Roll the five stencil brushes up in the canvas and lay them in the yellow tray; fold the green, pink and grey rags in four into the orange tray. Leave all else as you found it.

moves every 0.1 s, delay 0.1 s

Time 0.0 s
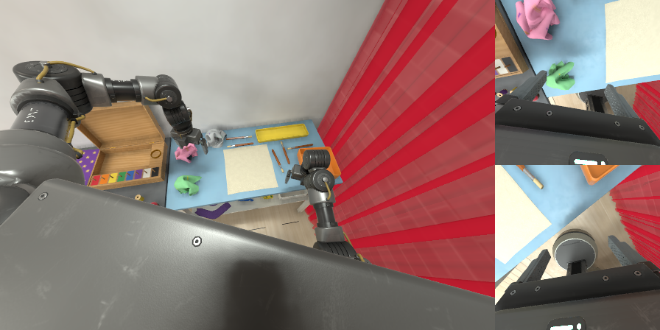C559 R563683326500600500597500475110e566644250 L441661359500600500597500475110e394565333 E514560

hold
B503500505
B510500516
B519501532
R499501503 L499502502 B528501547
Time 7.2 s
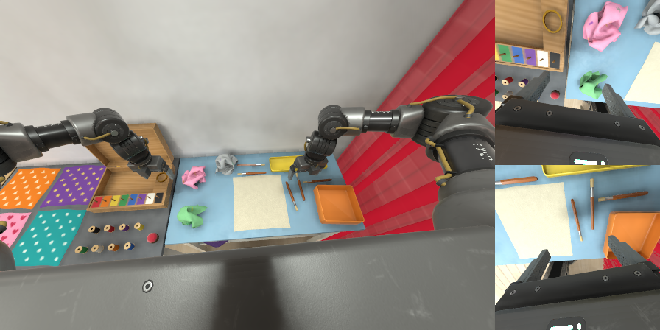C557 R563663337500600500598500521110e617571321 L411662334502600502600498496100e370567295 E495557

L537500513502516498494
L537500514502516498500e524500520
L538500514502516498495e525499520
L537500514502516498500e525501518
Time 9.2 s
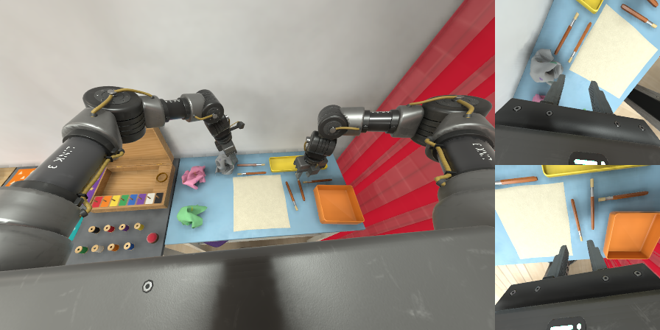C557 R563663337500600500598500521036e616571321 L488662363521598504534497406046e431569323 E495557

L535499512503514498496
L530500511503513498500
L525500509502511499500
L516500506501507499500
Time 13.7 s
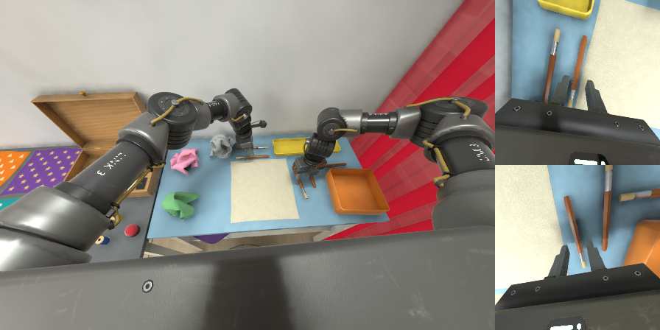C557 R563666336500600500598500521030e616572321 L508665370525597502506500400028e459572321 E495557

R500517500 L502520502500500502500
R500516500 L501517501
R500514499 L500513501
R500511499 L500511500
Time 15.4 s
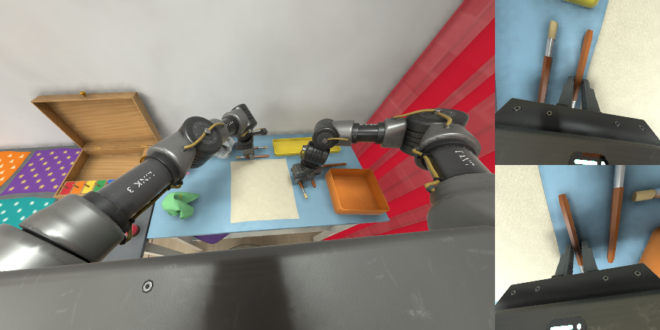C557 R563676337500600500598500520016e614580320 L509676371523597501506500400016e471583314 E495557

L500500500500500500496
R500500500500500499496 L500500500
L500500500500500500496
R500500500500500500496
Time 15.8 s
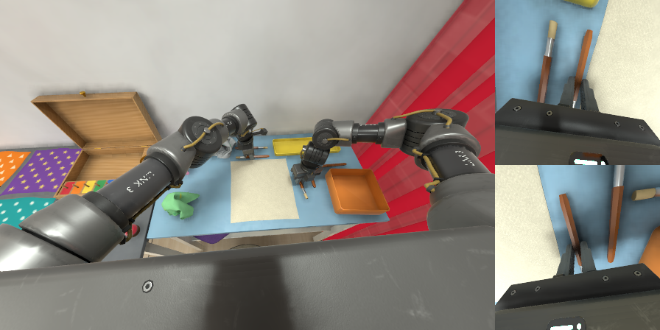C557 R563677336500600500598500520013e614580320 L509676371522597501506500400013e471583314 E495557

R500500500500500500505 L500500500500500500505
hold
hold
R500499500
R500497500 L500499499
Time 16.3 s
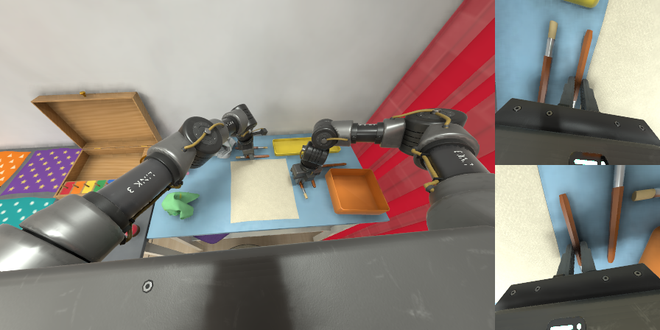C557 R563677336501600500598499520013e614580320 L509676371523597501506500400013e471583314 E495557

R500491500 L500497499
R500486500 L499494499
R499483500500499500500 L500491496
R499483500500497500500 L501488494
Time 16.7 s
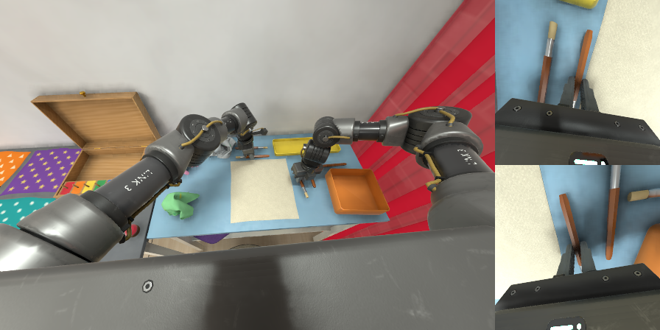C557 R563673336500600500598500520013e615578320 L509675371522597501506500400013e470581315 E495557

R498486500500493500500 L502487491
R499490500500489500500 L503488488
R499494500499485500500 L505491484
R498496501500483500500e498493503 L505494482
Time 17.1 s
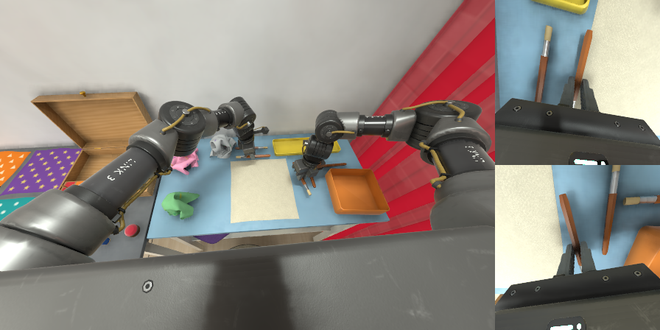C557 R563667336500600500596500529013e615574321 L510670367522597502506500400013e462575319 E495557

R498498501500482500500e498493503 L506496479
R498498501500482500500 L507497477
R498498501500482500500 L508498476
R498498501500482500500 L507499477
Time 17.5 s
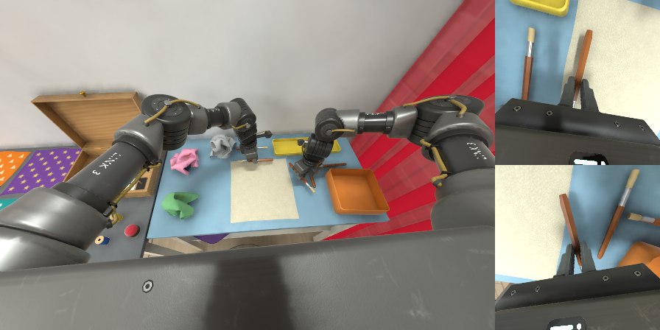C557 R562666337500600500585500553013e614572322 L513668359522597502506500400013e455573321 E495557

R499499501500482500500 L507500478
R499499501500482500500 L506500479
R498498501500482500500 L506502480
R498498501500482500500 L506503482
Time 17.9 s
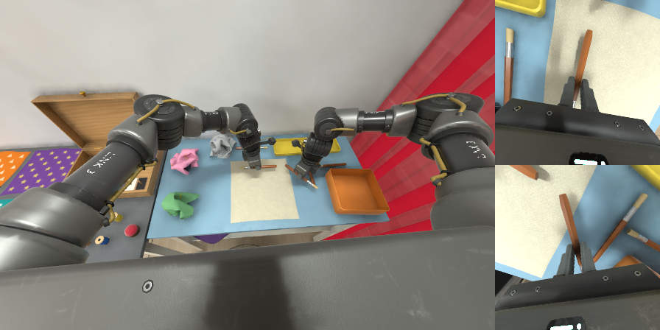C557 R561666337500600500568500574013e614571323 L515668349522597502506500400013e451574322 E495557

R498498500500482500500 L504506485
R499498501500482500500 L502507489
R498498501500482500500 L501508493
R498498501500482500500e497494503 L501509495e503502499
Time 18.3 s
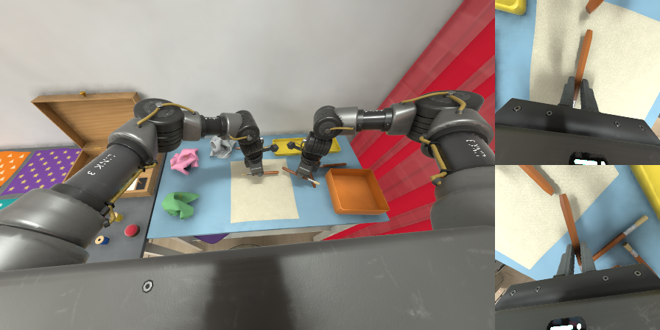C557 R561665338500600500546500589013e613570323 L517670343523597501506500400013e450576322 E495557

R498498501500482500500 L500509497e502502499
R498498501500482500500 L500507498
R498498501500482500500 L500506499
R498498501500483500500 L500505499
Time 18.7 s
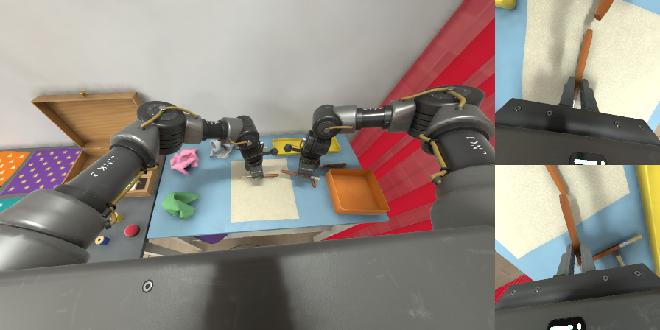C557 R560664338500600500520500598013e612568324 L517674342522597501506500400013e451577321 E495557

R499498501500485500500 L500503500
R499499500500487500500 L500502500
R499499500500491500500
R500500500500496500500
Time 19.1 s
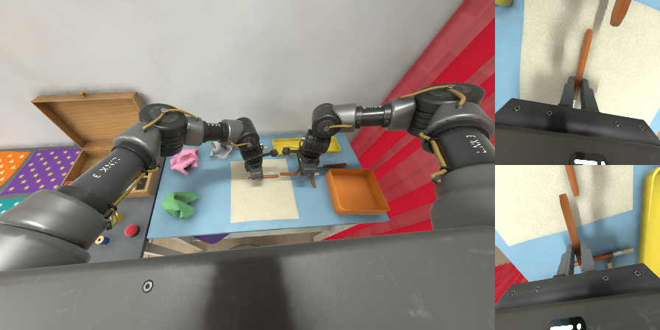C557 R559664339500600500498500600013e611567325 L518675342523597501506500400013e451579321 E495557

R500500500 L500500500
hold
hold
L500500500500500500513
hold
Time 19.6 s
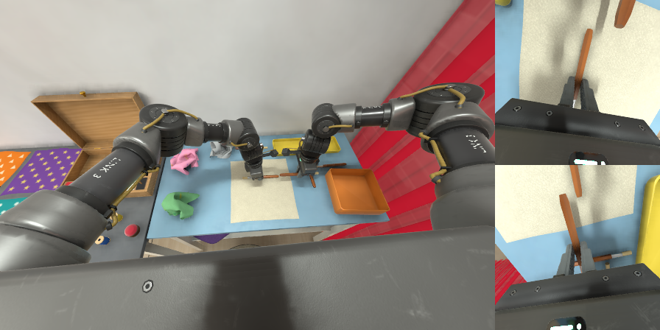C557 R559664339500600500494500600013e611567325 L518675342523597501506500400013e451579321 E495557

hold
hold
hold
R500499500500499500500
hold
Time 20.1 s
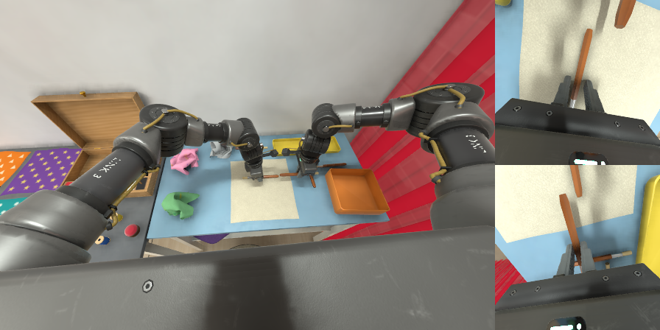C557 R559664339500600500494500600013e611567325 L518675342523597501506500400026e451579321 E495557

R500500500500500500500
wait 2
L500499499
L499497499
L498492500
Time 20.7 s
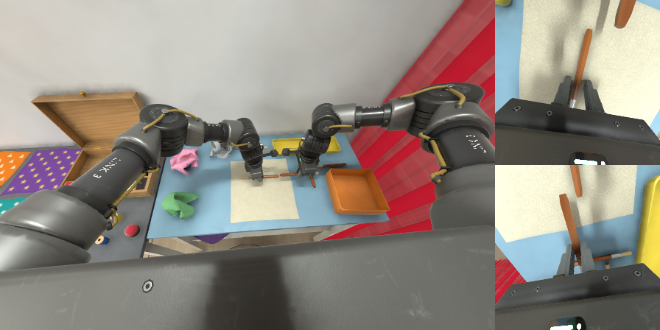C557 R559664339500600500494500600013e611567325 L518675341523597501506500400026e451579321 E495557

L498488500
L495485500
L489484500
L480484501
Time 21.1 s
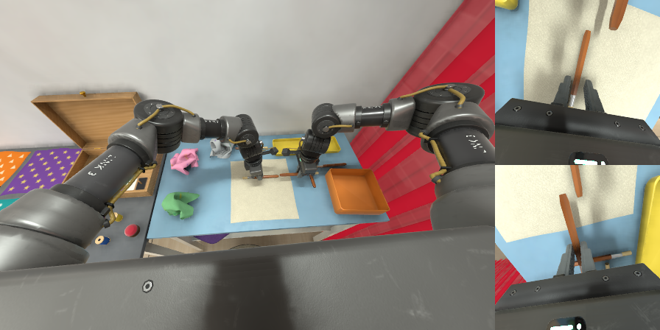C557 R559664339500600500494500600013e611567325 L517671341523597501506500400026e449576322 E495557

L471485501500500500503
L464487501
L460489502500500500504
L459490502e462488500
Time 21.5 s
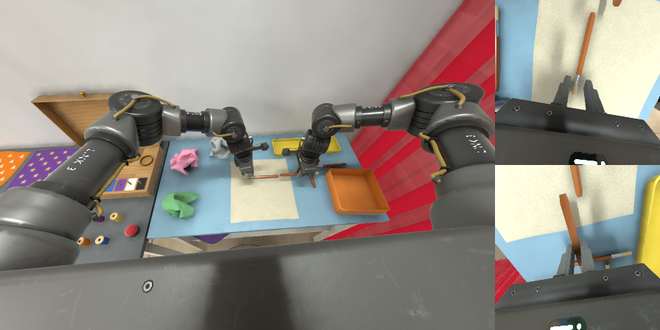C557 R559664339500600500494500600013e611567325 L505664342522597502506500400029e437571323 E495557

L458490502
L458489501
L458490501499500500503
L458489502
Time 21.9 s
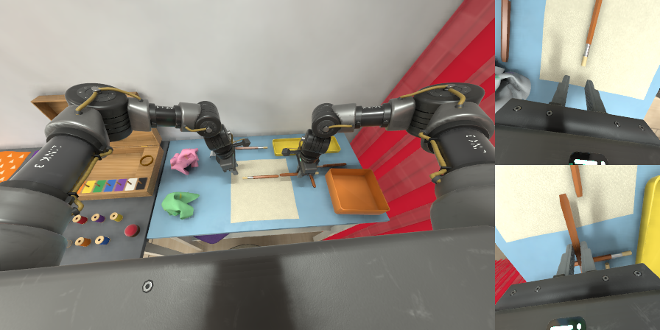C557 R559664339500600500494500600013e611567325 L488660342523597502506500400030e420567322 E495557

L459490502
L465491501e473488493
L472493501
L482496501
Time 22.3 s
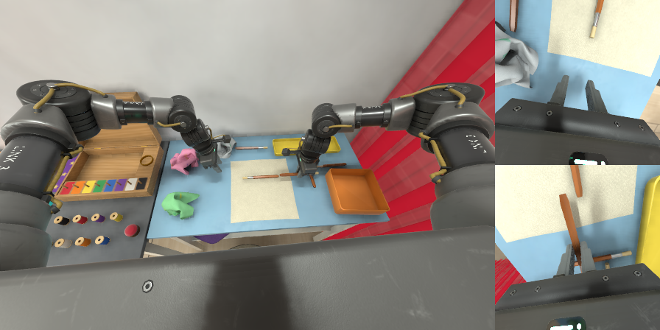C557 R559664339500600500494500600013e611567325 L471656343523597501506500400033e405562319 E495557

L491498500
hold
L500499500
hold
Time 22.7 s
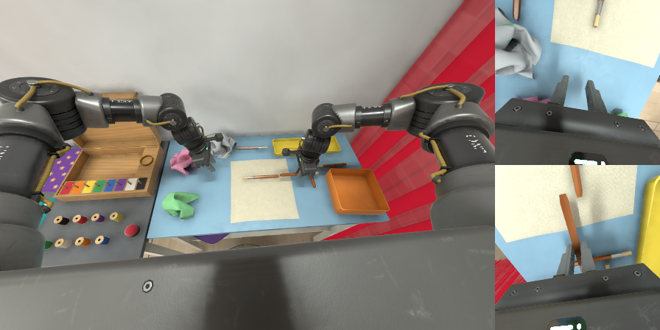C557 R559664339500600500494500600013e611567325 L466655343523597501506500400033e401561317 E495557

hold
R498500499
R494500499
R485501499
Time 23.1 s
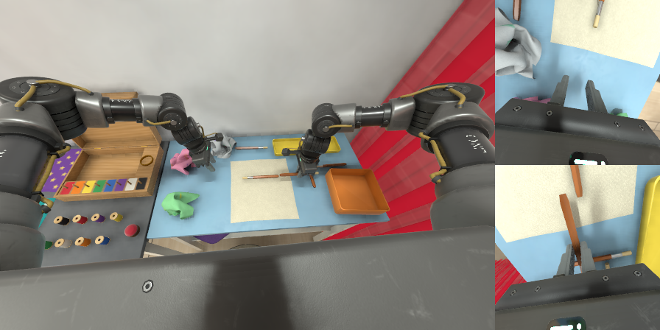C557 R559664339500600500494500600013e611567325 L466655343523597501506500400033e401561317 E495557

R476502500
R467503500e469503513
R461503500
R459503500
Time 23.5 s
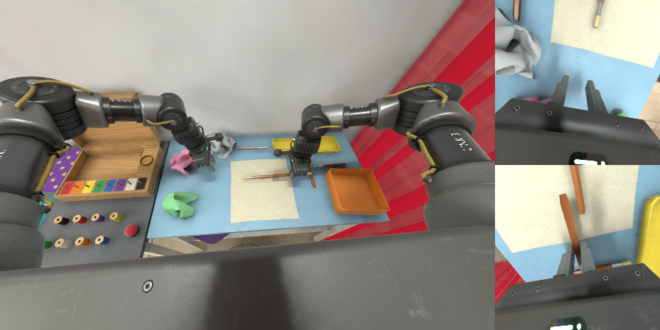C557 R550665338500600500494500600013e602569328 L466655343523597501506500400033e401561317 E495557

R459504499
R460504499 L500500500
R462504499
R467505499
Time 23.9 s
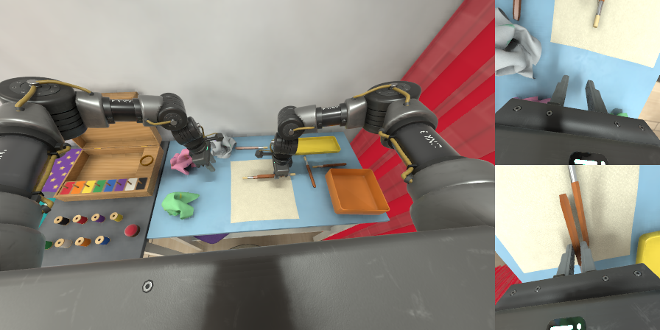C557 R532666338501600500494500600013e586571333 L466655343523597501506500400033e401561317 E495557

R472506499
R480509499
R487511500
R493511500e491503500
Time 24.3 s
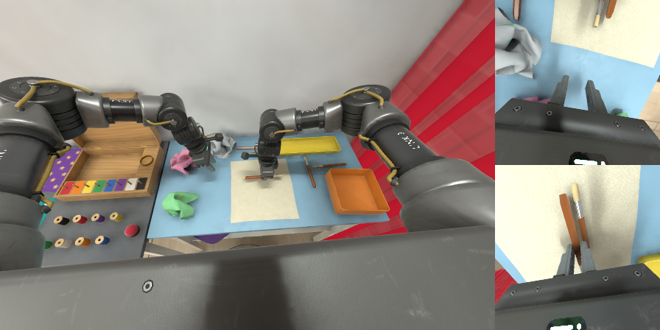C557 R520669338501600500494500600013e575575334 L466655343523597501506500400033e401561317 E495557

R496509500e493502500
R498505500e498504499
R499502499e500504499
R500501500e500501500
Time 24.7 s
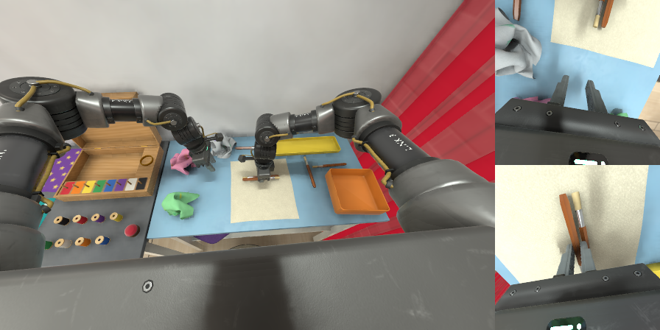C557 R518673338500600500494500600013e572577334 L466655343523597501506500400033e401561317 E495557

hold
hold
hold
hold
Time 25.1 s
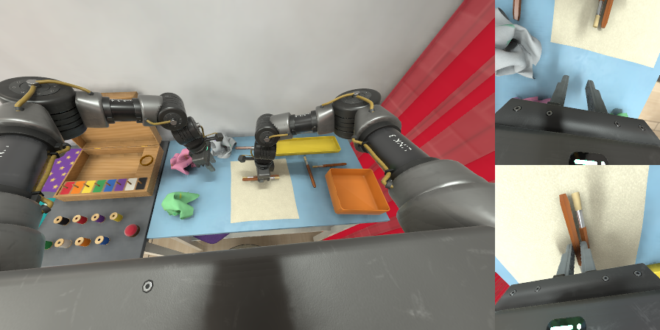C557 R518673338500600500494500600013e572577334 L466655343523597501506500400033e401561317 E495557

R500500499500500500511
hold
hold
hold
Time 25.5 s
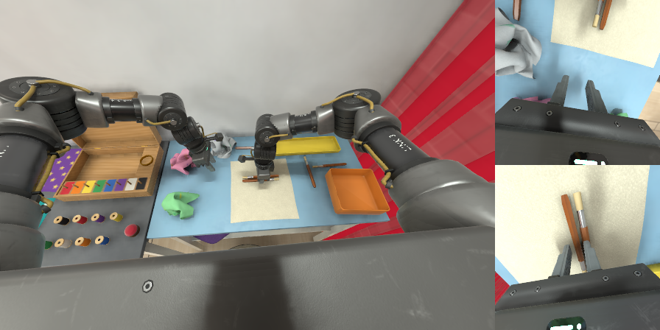C557 R518673338500600500494500600024e572577334 L466655343523597501506500400033e401561317 E495557

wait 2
R500498500
R501496500
R502490501
R503485501500501500500
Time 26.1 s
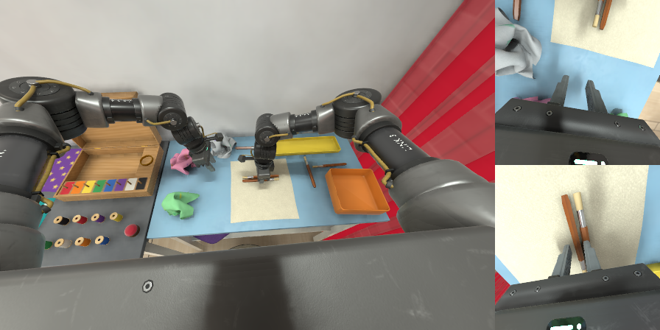C557 R518672338500600500494500600024e572576334 L466655343523597501506500400033e401561317 E495557

R507483501500504500500
R511485501500507500500
R516489503500511500500
R520494504500515500500
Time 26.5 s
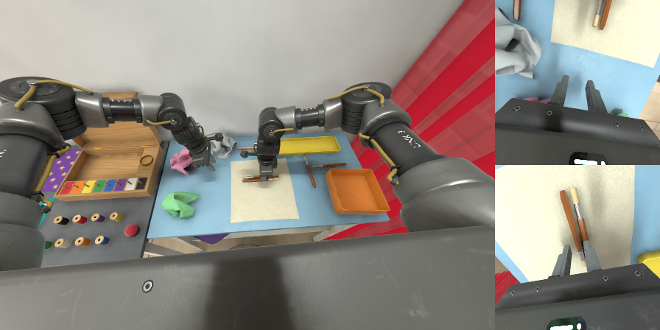C557 R521666338500600500499500600024e576572334 L466655344523597501506500400033e401561317 E495557

R523498505500518500500
R523499505500518500500e519493498
R523499505500519500500e517487499
R523499504500519500503
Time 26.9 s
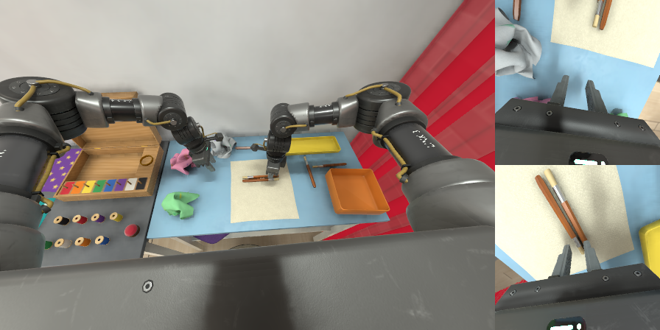C557 R530664340500600500523500597024e584571333 L466655343523597501506500400033e401561317 E495557

R523500504500518500500
R523500505500518500500
R524499505499518500500
R524499505500519500500
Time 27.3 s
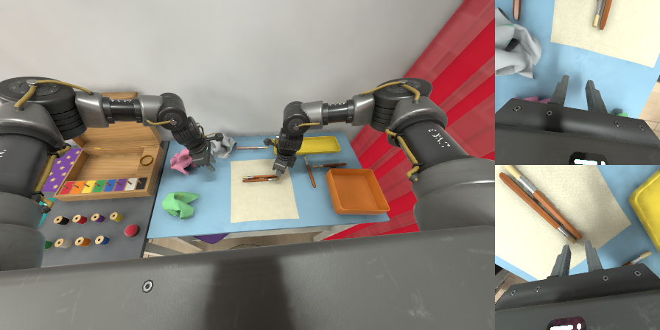C557 R539664342500600500549500587027e593569332 L466655343523597501506500400033e401561317 E495557

R523499505500519500500
R523500505500519500500
R523500505500518500500
R523500504500518500500
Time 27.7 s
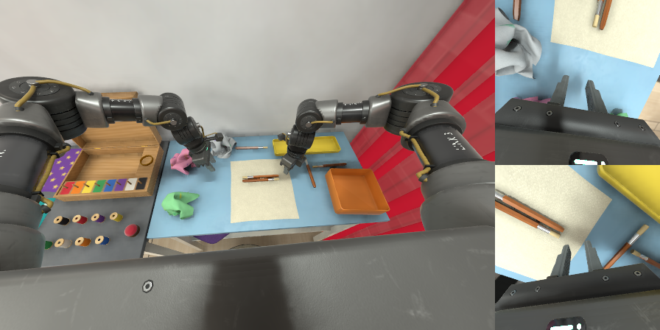C557 R549664345500600500571500571027e602569329 L466655343523597501506500400033e401561317 E495557

R523499504500518500500e517495493
R523499505500519500503e516496493
R523499505500519500500
R524499505500518500500
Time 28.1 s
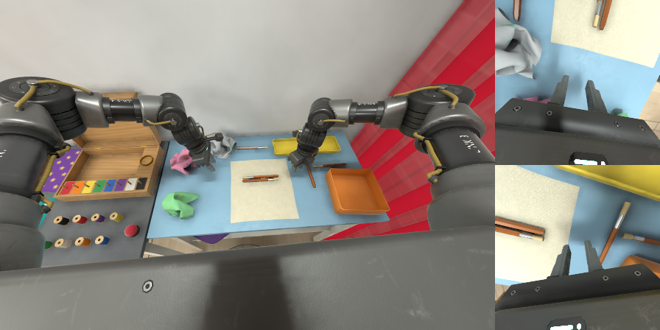C557 R559664347500600500587500549027e609568325 L466655343523597501506500400033e401561317 E495557

R524499505500518499500
R522500504500518500500
R521502504500516500500
R520504504500514500500
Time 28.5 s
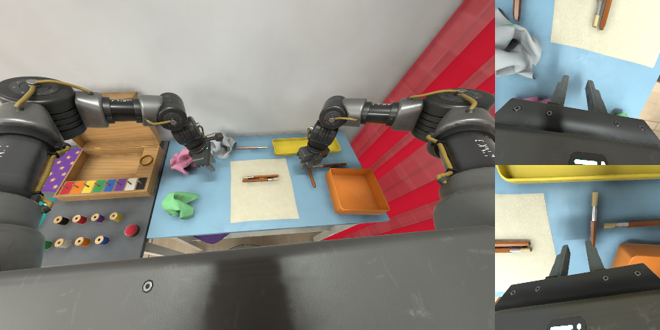C557 R569663349500600500597500524030e616569321 L466654343523597501506500400033e401560317 E495557

R516506503500510500500
R512508502500505500500
R507506500
R504504500
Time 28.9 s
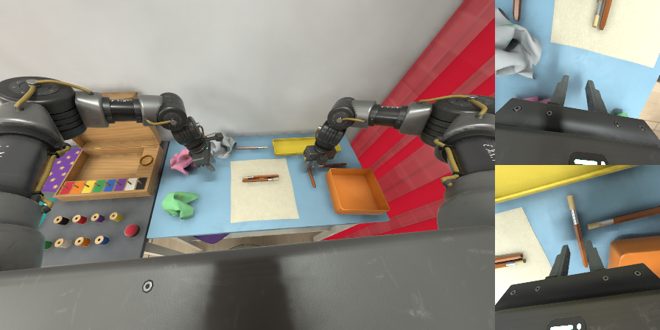C557 R576666350500600500600500509030e620570319 L466654343523597501506500400033e401560317 E495557

hold
hold
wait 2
R500501500
R500504500500501500500
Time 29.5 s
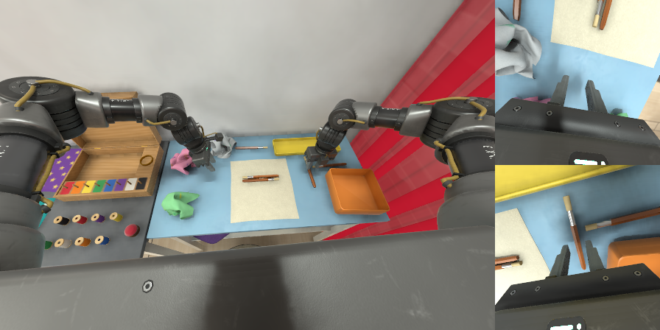C557 R577667350500600500600500509030e621571318 L466654343523597501506500400033e401561317 E495557

R500507499
R500509499
R500511500500500500497
R500513500
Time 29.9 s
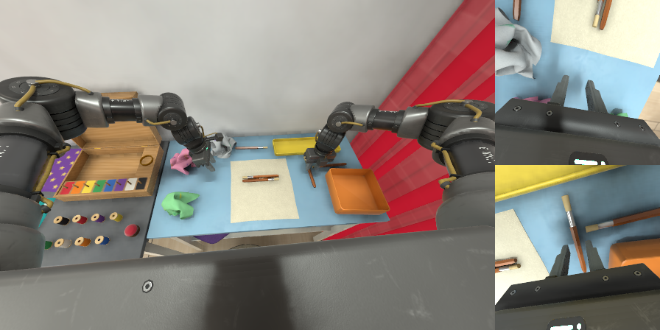C557 R577670350500600500600500508030e620572318 L466654343523597501506500400033e401560317 E495557

R500513499
R500510499
R501508499
R501505500
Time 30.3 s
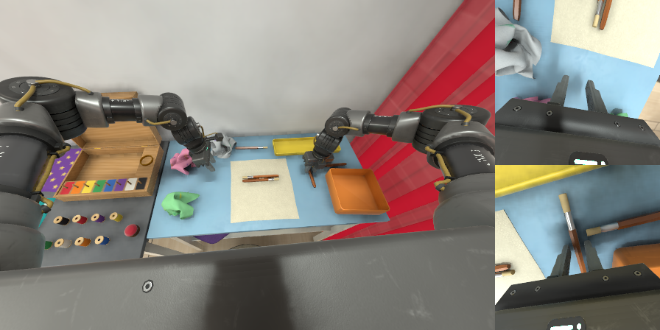C557 R577675350500600499600500508027e619575318 L466654343523597501506500400033e401560317 E495557

R500502500
hold
hold
R500500500500500500495
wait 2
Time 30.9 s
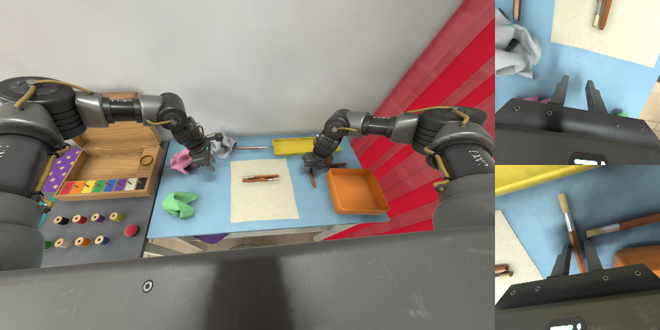C557 R577676350500600500600500508027e619576318 L466654343523597501506500400033e401560317 E495557

R500500500500500500495
hold
R500499500500500500495
hold
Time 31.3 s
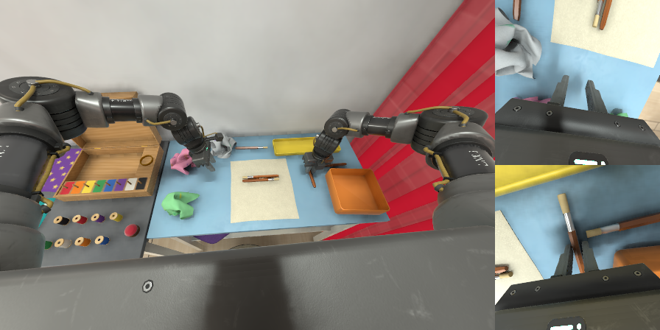C557 R577676350500600499600500508018e619576318 L466654343523597501506500400033e401560317 E495557

R500500500500500500496
Re499497501
R500500500500500500496
R500499500501500500505
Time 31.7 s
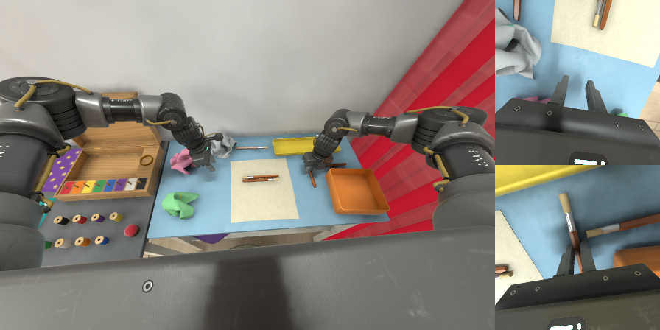C557 R577676350500600499600500508013e619576318 L466655343523597501506500400033e401561317 E495557

hold
hold
hold
hold
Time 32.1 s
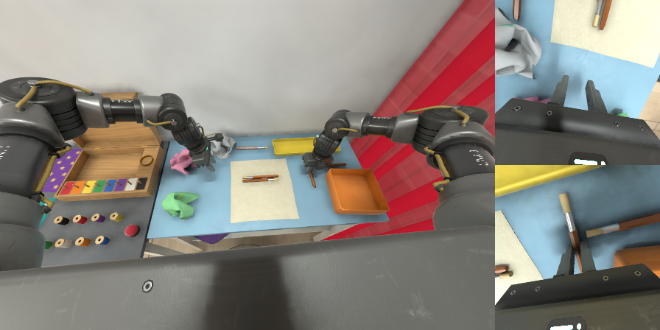C557 R577676350500600500600500508013e619576318 L466655343523597501506500400033e401561317 E495557

R499497499
R499492499
R499487499
R498483499499499500500
R496482498499498500500
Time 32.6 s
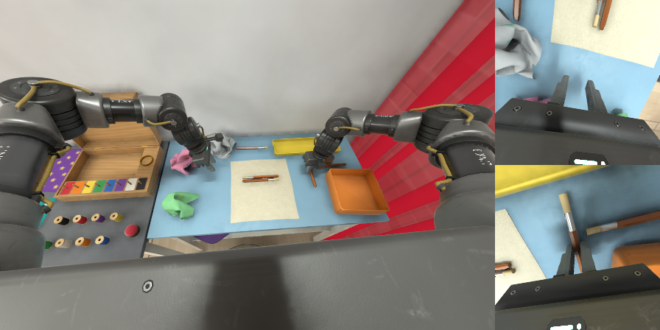C557 R577673350500600500600500508013e620574318 L466655343523597501506500400033e401561317 E495557

R493484497500495500500
R489488496500492499500
R484493495500488499500
R479497495500485500500
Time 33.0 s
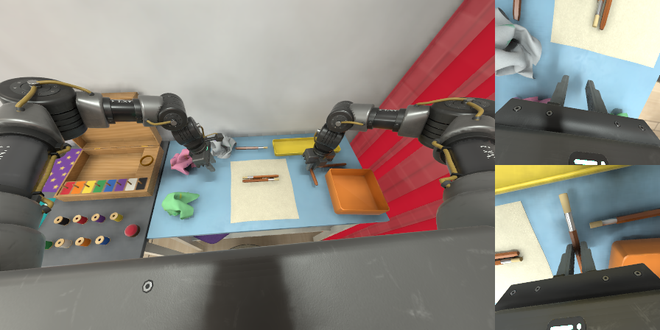C557 R574667348500600500599500515013e619571319 L466655344523597501506500400033e401561317 E495557

R478499494500483500500
R478499494500482500500
R478500493500482500500e484497510
R477500493499482500500
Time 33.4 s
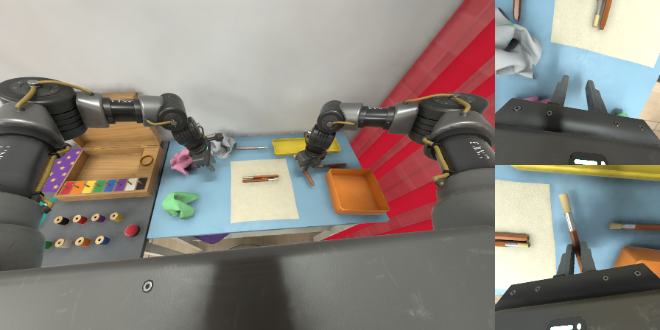C557 R565666346501600500592499538013e614571322 L466655343523597501506500400033e401561317 E495557

R477500494499482500500
R477500495500482501500
R477500494500482501500
R478500493500482500500
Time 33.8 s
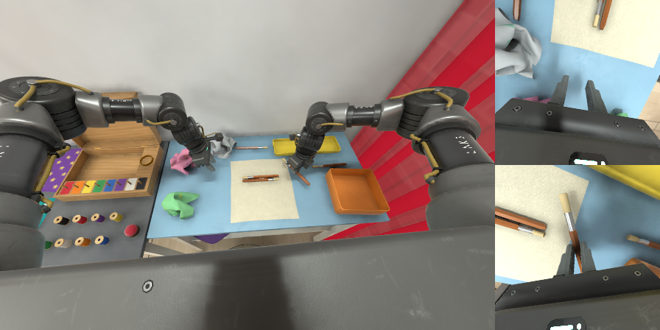C557 R556666344500600500579500561013e607570326 L466655343523597501506500400033e401561317 E495557

R478499493500482500500
R477499494500482500500
R477500495500483500500
R478500494500483500500
